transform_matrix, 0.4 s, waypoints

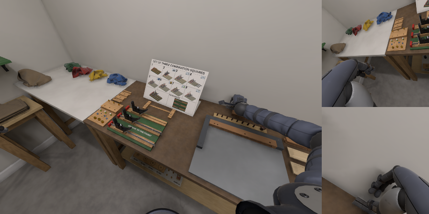R 608 -648 41, 38 -33 -87, 65 -57 50, 10, tips 15 34 124, 23 59 126, 6 59 125, -10 40 66, -21 39 59. L 371 371 308, 0 0 -100, -100 0 0, 96, tips 15 12 123, 21 -106 124, 4 -106 125, -13 -107 122, -28 -104 102. Base. Camera 130 -19 577, 72 -18 -68, -24 -97 0
right matrix: 0.656 0.653 0.379 0.608 0.755 -0.568 -0.328 -0.648 0.001 0.501 -0.866 0.041; gripper: 0.010; thumb: 0.015 0.034 0.124; index: 0.023 0.059 0.126; middle: 0.006 0.059 0.125; ring: -0.010 0.040 0.066; little: -0.021 0.039 0.059
left matrix: 0.001 -1.000 0.001 0.371 -1.000 -0.001 -0.002 0.371 0.002 -0.001 -1.000 0.308; gripper: 0.096; thumb: 0.015 0.012 0.123; index: 0.021 -0.106 0.124; middle: 0.004 -0.106 0.125; ring: -0.013 -0.107 0.122; little: -0.028 -0.104 0.102
base: 0.000 0.000 0.000

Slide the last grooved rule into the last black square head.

right matrix: 0.656 0.653 0.379 0.613 0.755 -0.568 -0.327 -0.653 0.001 0.500 -0.866 0.019; gripper: 0.009; thumb: 0.015 0.034 0.125; middle: 0.006 0.059 0.126; ring: -0.010 0.041 0.066; little: -0.021 0.039 0.060
left matrix: 0.001 -1.000 0.000 0.371 -1.000 -0.001 -0.002 0.371 0.002 0.000 -1.000 0.308
